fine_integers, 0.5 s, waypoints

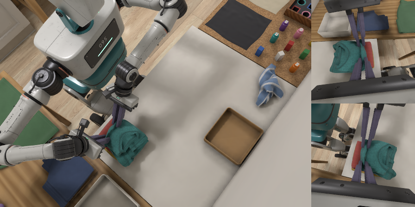R 316 -306 83, 1 38 -93, 100 -3 0, 11. L 319 -223 84, -2 -57 -82, -100 3 0, 12. Base. Camera 692 -330 1065, -26 25 -93, 85 52 -10
31598,-30586,8301,-20429,-19771,-3990,1098,31857,-22283,8424,18445,-18984,5801,1162,0,0,0

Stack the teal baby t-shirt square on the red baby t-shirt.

32061,-30673,8571,-20505,-19692,-3997,521,32300,-22348,8690,18444,-18944,5837,502,-10,0,1
